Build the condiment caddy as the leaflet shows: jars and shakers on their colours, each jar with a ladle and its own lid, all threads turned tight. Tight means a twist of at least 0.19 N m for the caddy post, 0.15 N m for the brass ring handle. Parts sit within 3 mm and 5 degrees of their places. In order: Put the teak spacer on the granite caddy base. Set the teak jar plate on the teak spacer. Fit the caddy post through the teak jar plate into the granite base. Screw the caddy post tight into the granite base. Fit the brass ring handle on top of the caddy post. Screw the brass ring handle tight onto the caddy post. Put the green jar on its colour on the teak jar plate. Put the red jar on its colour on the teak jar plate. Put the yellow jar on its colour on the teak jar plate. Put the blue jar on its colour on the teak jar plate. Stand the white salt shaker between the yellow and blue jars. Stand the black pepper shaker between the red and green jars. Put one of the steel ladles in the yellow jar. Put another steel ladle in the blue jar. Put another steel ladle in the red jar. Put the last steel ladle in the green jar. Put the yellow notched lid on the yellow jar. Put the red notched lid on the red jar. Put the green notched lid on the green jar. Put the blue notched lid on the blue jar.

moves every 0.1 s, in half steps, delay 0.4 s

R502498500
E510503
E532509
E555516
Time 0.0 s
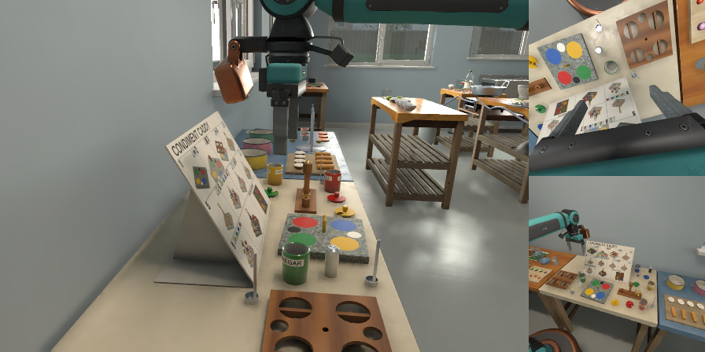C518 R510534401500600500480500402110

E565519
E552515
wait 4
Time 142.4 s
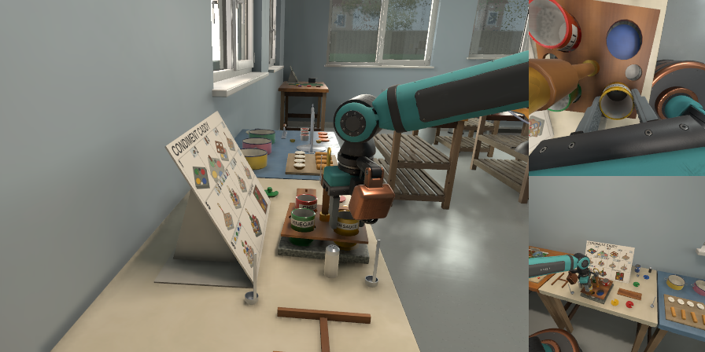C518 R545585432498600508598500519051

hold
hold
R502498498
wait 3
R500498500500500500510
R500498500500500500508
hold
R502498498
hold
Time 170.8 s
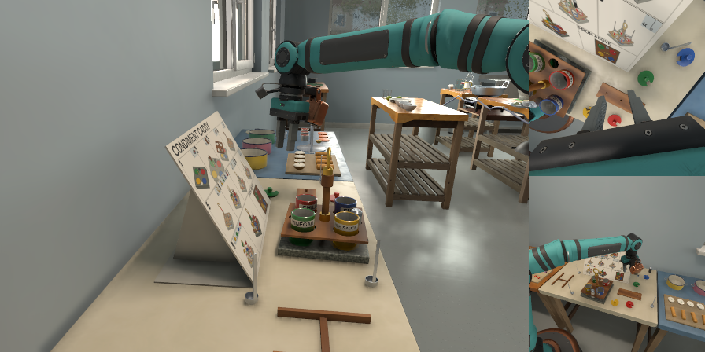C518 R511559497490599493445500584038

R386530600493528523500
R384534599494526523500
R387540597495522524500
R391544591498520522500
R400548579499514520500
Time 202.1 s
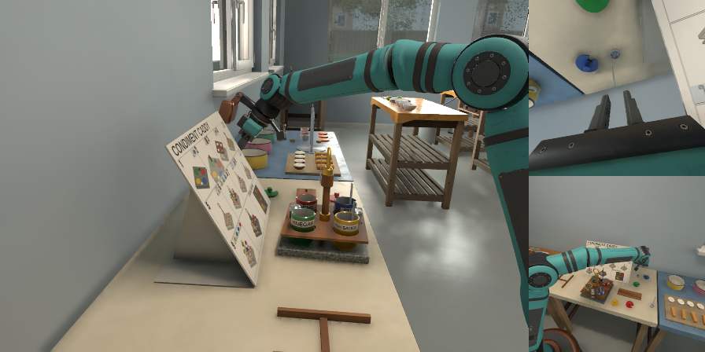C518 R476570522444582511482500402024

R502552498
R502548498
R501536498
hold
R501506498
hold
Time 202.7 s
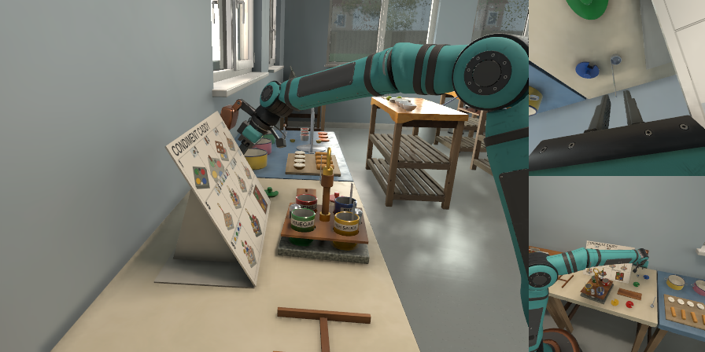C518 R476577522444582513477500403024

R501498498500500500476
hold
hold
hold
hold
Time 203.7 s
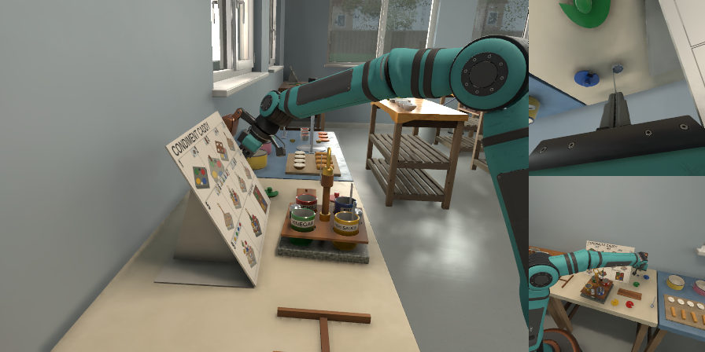C518 R476582521444582513477500403001

R576438474500464500500
R596430459500454500500
R611426436500444500500
R618426416500440500500
R614434394500438500500
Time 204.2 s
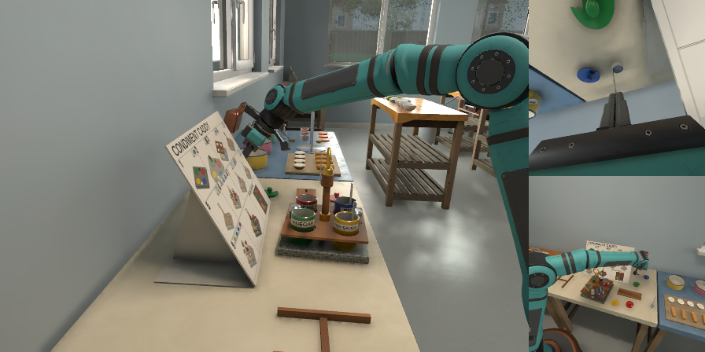C518 R480577521443582510483500401001

R606444378498440500500
R594454363498444500500
R582464354499450497500
R566476348499460497500
R553484352499468497500
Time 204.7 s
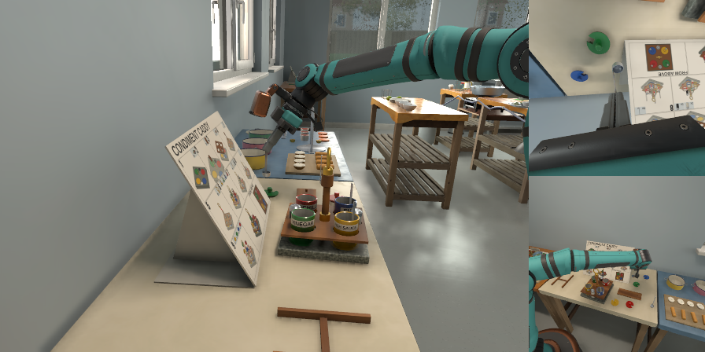C518 R503562507443582489522501402001

R538492368498478499500
R527498389498486499500
R516504419498492499500
R509506445
R505504472
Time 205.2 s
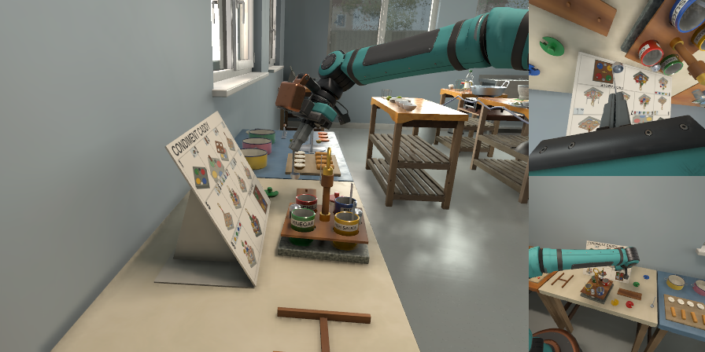C518 R519555478451582470553501415001

hold
hold
hold
hold
R501512498
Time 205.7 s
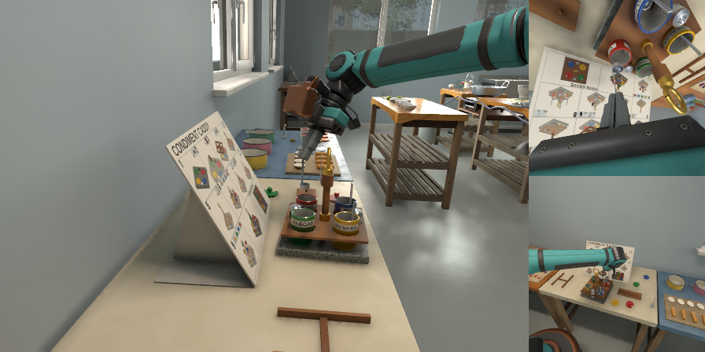C518 R522556462453582467558501419001

R501528498500502500500
R501548498
R502560497
R502566497
R502564497
R501552498
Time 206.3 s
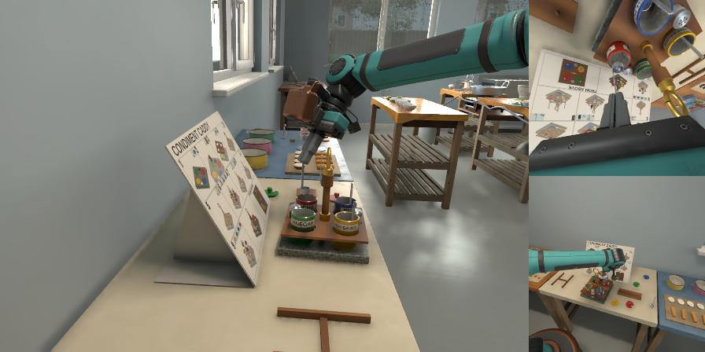C518 R523559461453582467558500419001

R501540498
R501526498
R501516498
R501508498
hold
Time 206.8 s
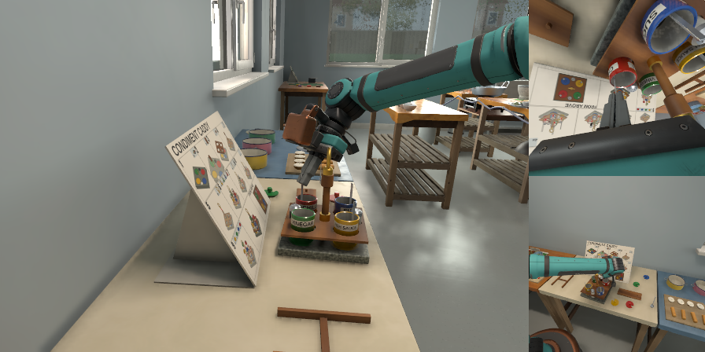C518 R523572461453582467558500418001

hold
hold
R502498497500500500511
hold
hold
hold
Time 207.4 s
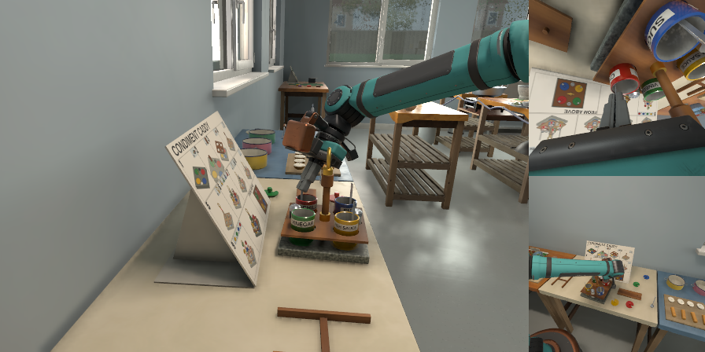C518 R522576461453582467558500418001

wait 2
R501480498
R501462498
R503450500
R502452504500498500500
R508464520500494500500
R513478541501490498512
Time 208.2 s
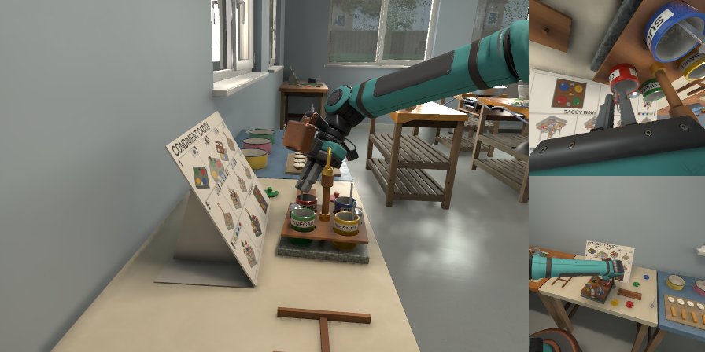C518 R523575461453582467558500418012

R521490570502482497500
R529496594506478495500
R535496617508472493500
R540496632508470494500
R544496641508468491500
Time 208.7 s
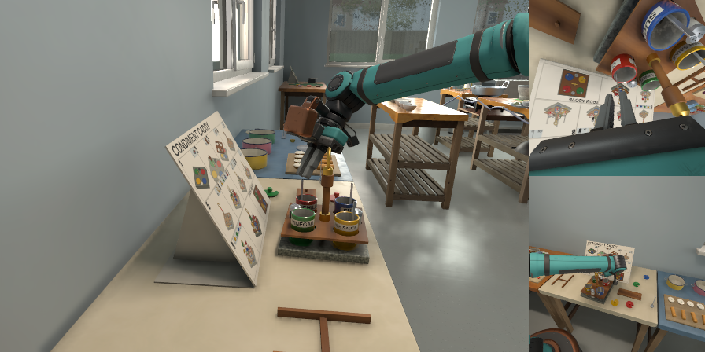C518 R524567464454582466560500420016

R547496645510468490500
R550494646512472489500
R550492645514474489500
R550498645514476489500
R545506644515474490500
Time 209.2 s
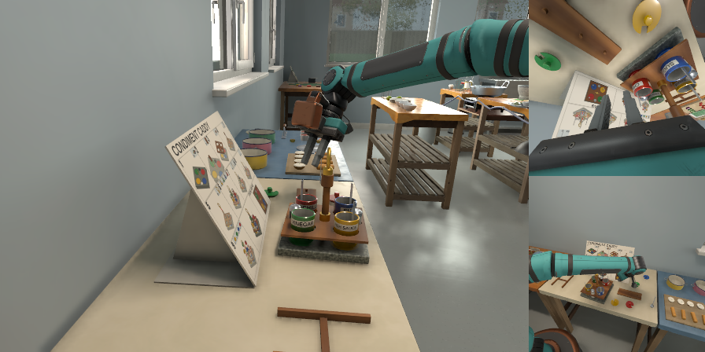C518 R530566485464585462573501432024

R539512636514472491500
R534514626513472495500
R526514606510476497500
R522512585507480497500
R515510561506486498500
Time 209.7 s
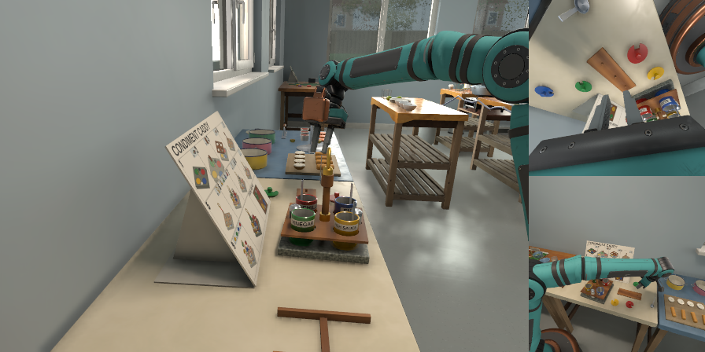C518 R541566520479591464586500450024

R511508539504490499500
R505504519
hold
hold
hold
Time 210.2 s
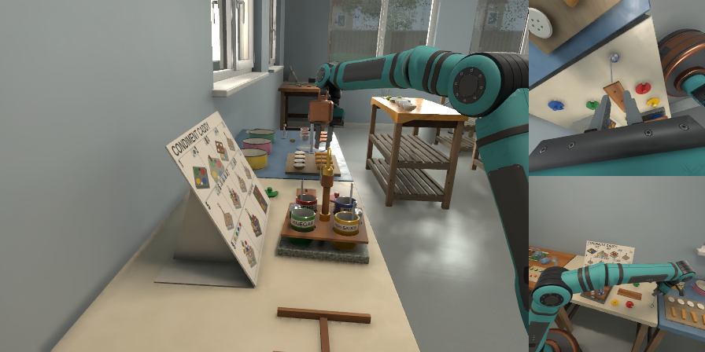C518 R546570543488594467594500465024

hold
R501510497
R501526497500502500500
R501544497
R501552497
R501546497
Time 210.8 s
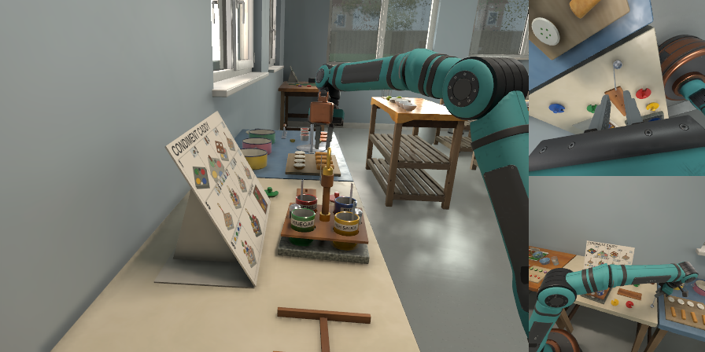C518 R547571545488594467595500467024

R501534497
R501518497
hold
hold
R502496499502502499476
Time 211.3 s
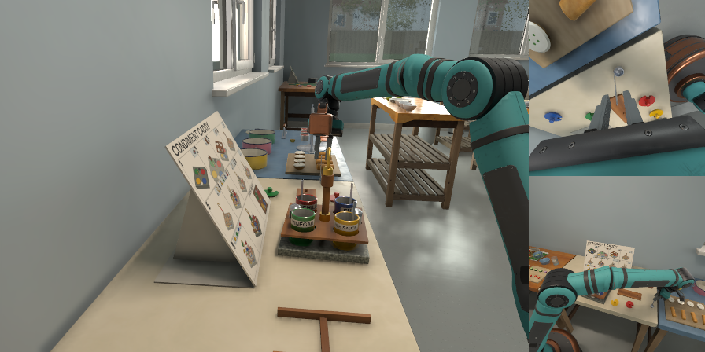C518 R547580545488594467594500467024

hold
hold
R501496497500500500500
hold
hold
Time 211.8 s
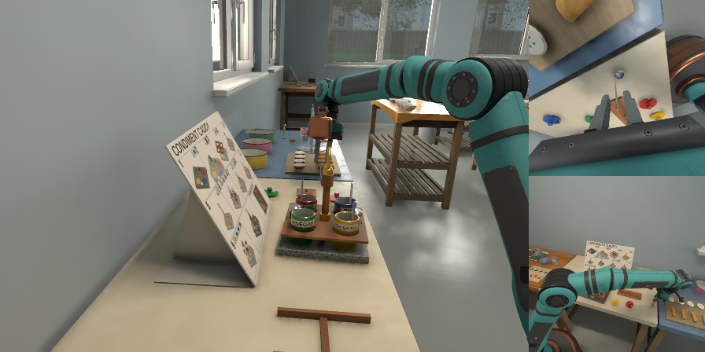C518 R547582545488594468594500466024

hold
hold
hold
hold
R499486492500498500500
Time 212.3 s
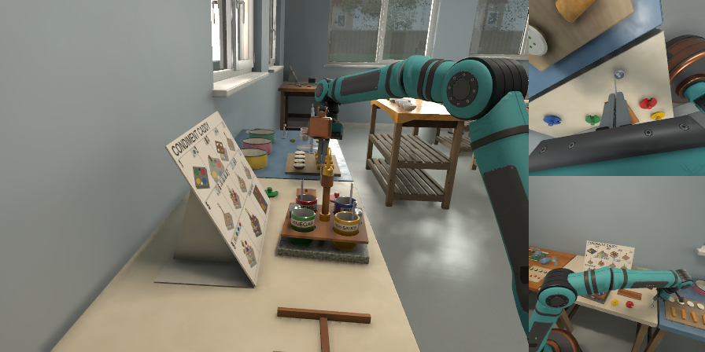C518 R547582545488594468594500466001

R498476484500496500500
R491464463500492500500
R482460438500486500500
R469452409500478500500
R458448387500470500500
R448444373500466500500
R440444366500462500500
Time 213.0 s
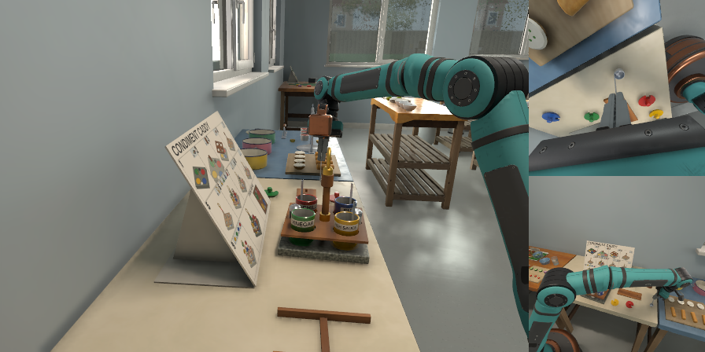C518 R546579543489594467595500468001

R437444363500460500500
R433446363498458500500
R432450364498456502500
R429454364498456502500
R430458363500456502500
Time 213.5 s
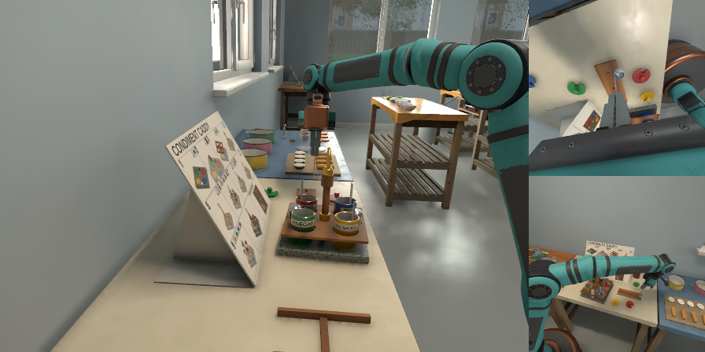C518 R537569520496594466599500488001

R433462359500456500500
R442468355498456500500
R450472351498456499500
R467480346498460499500
R484486343500464500500
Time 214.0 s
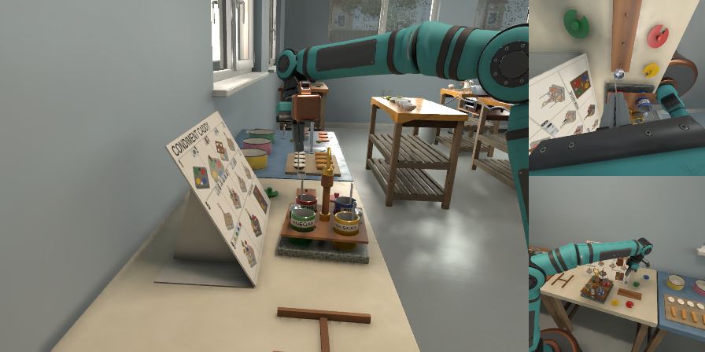C518 R523560494506594466599500517001

R505492346499472502500
R521498353499480502500
R533502376499486502500
R536506399
R530506429
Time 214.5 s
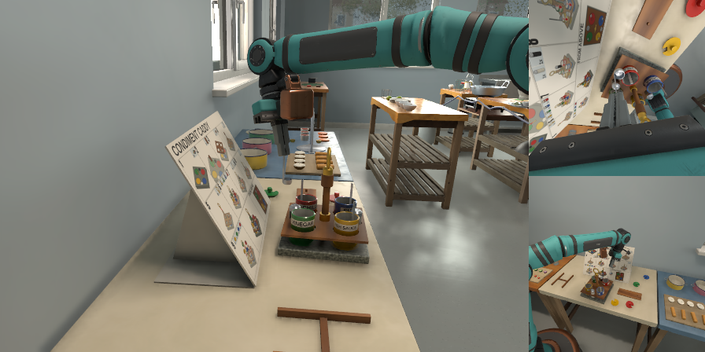C518 R512554460517594471587499549001

R524506453
R513504475498500499500
R507502490
hold
hold
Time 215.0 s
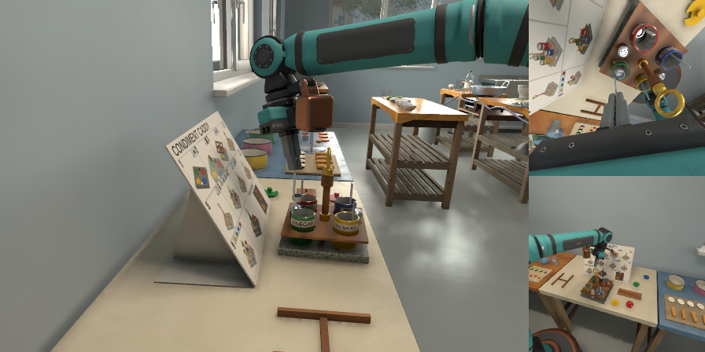C518 R517555435520594473581500559001

hold
R501512498
R501528498
R501550498
R501560498
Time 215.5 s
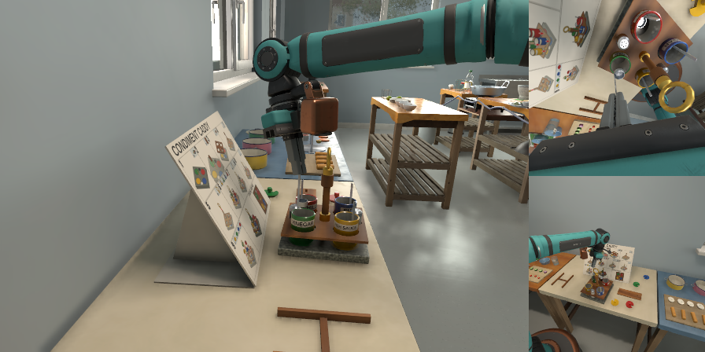C518 R519556432520594472581500559001

R501566498
R501564498
R501554498
R501542498
R501526498
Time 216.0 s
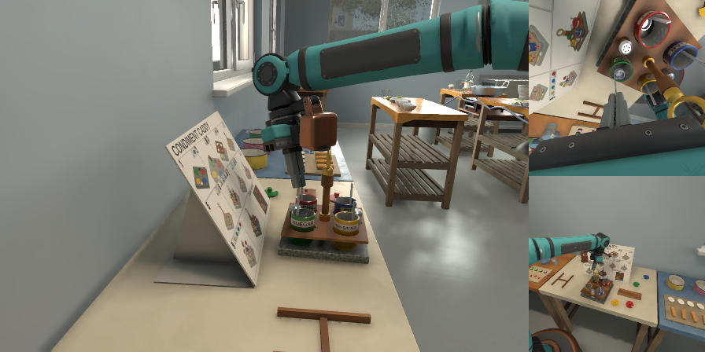C518 R519565432520594472581500559001

R501516498
R501508498
hold
hold
R501498498500500500511
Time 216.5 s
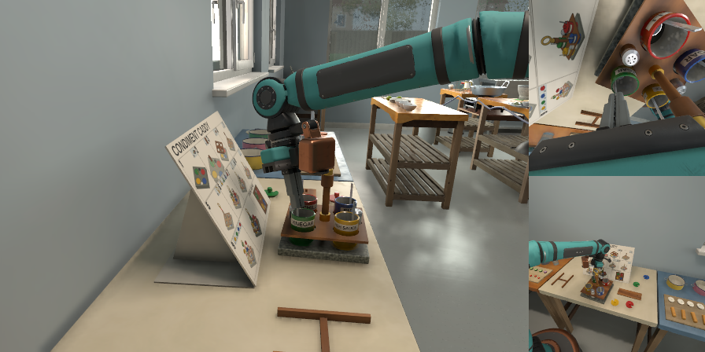C518 R519575432520594472581500559001

hold
hold
hold
hold
hold
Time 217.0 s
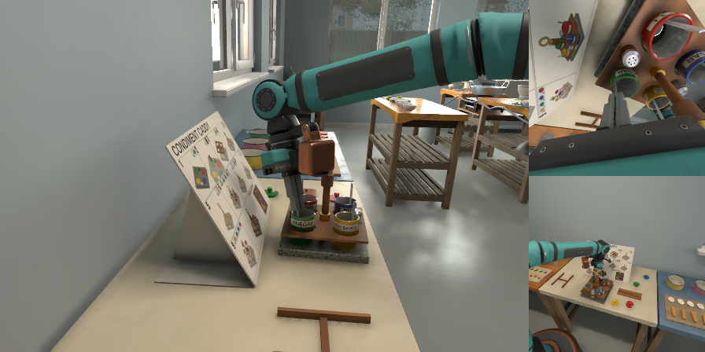C518 R519576432521594472581500559011

R501480498
R503462500
R502446501
R502444504502504501500
R496450519503512502500
R493458537505524503514
R491468562507542505500
R492474580507556504500
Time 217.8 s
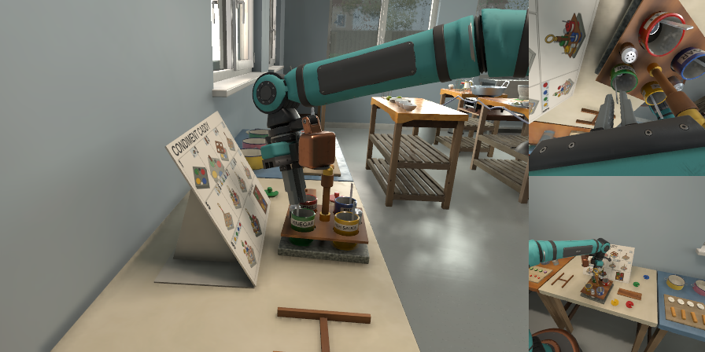C518 R519571432520594472581500559012

R501482594510570503500
R511488599512580503500
R524496596514586502500
R536504590514588501500
R550516583514586499500
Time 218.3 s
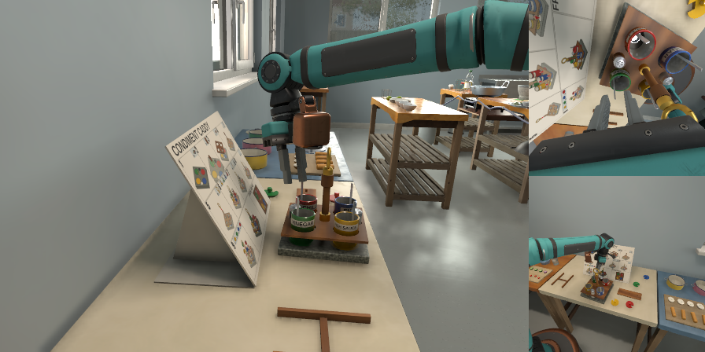C518 R517563441512595472592500540026

R560526578516586497500
R572538569515586495500
R581548563516586492500
R590560556515584490500
R596570549514582488500
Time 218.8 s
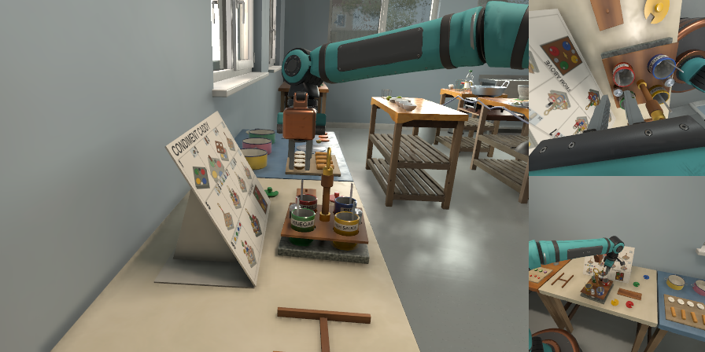C518 R522563462496597478598499479026

R594572540512572487500
R587570532511562488500
R571562524508548489500
R558554516506538490500
R542540510504526491500
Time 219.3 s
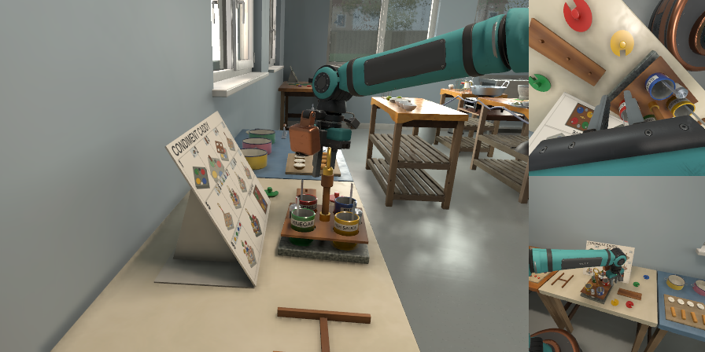C518 R539574476492599492567499426026

R529528504503516493500
R515514501503508497500
hold
hold
hold
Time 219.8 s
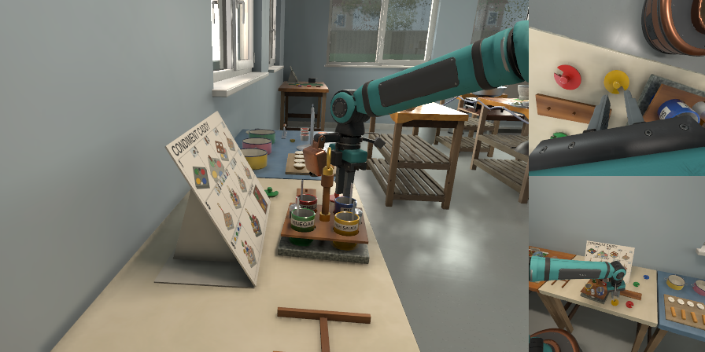C518 R553587481498600499536499407026

hold
R501514496
R501532496500502500500
R501544496
R501538496
R501524496
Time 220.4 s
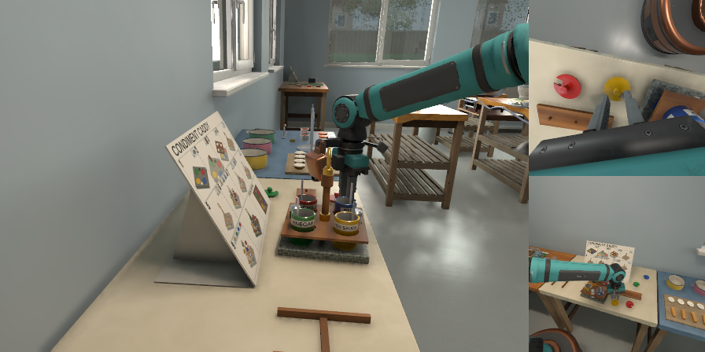C518 R555589482500600500532500405026

hold
hold
R501498498500500500474
hold
hold
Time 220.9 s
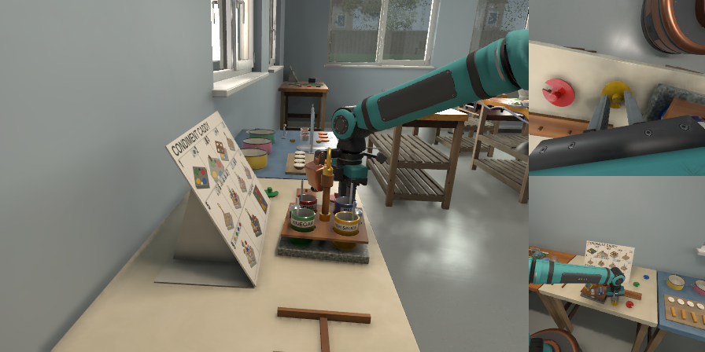C518 R555597481500600500531500405026

hold
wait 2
R503480497500498500500
R508462494500496500500
R523440487500486500500
R538430475500474500500
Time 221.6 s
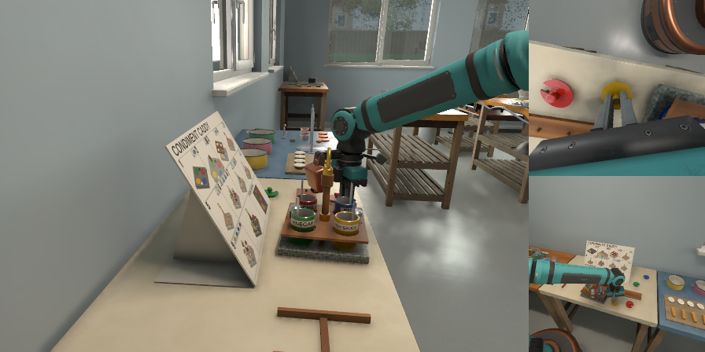C518 R555597481500600500531500405013

R553420460500460500500
R561414445500446500500
R558410430500434500500
R547410421500424500500
R524414413500420500500
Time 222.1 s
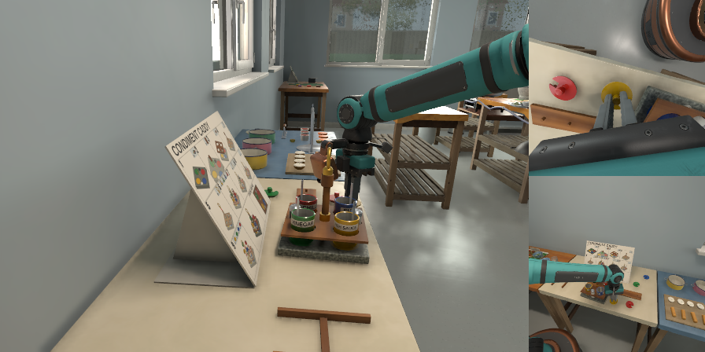C518 R559588479500600500541500409013

R501422411499418499500
R473434408499416498500
R449446407499416498500
R430458405500420500500
R420472407498426501500
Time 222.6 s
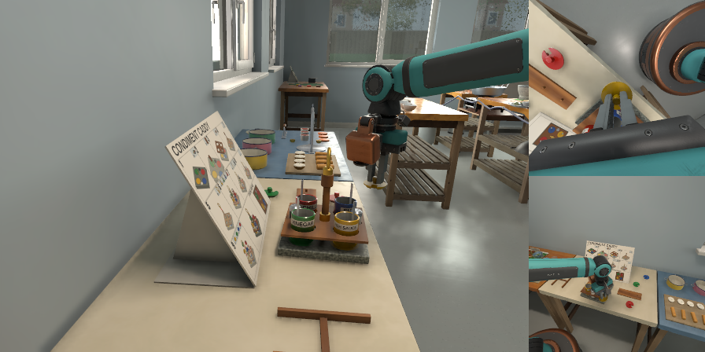C518 R568570464499600500580501441013

R421484414498436500500
R428494425498444500500
R444502436498454502500
R456506448498462502500
R471508461498472502500
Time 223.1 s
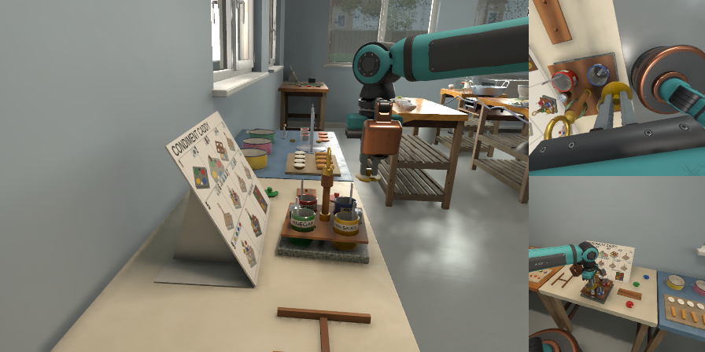C518 R556560444501600501600500495013

R483508474500482500500
R493506486
hold
hold
R501498498
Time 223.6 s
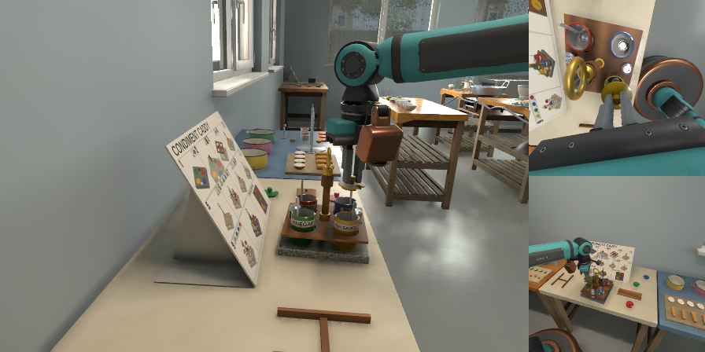C518 R546561433500600500597500526013

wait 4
R502498501
hold
hold
hold
R501510498
R501524498500504500500
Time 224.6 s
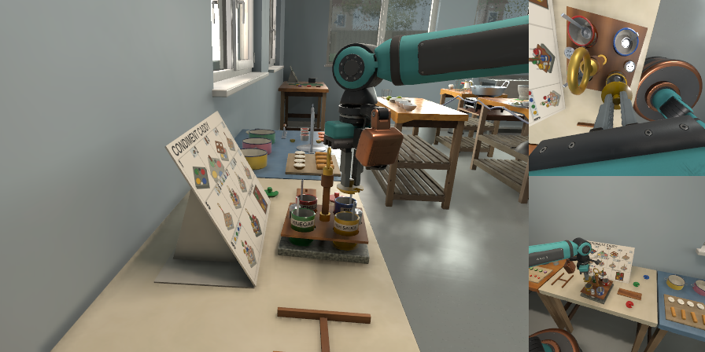C518 R545562431500600500596500528013

R501542498
R501552498
R501558498
R502554499
R502544499
R502532499
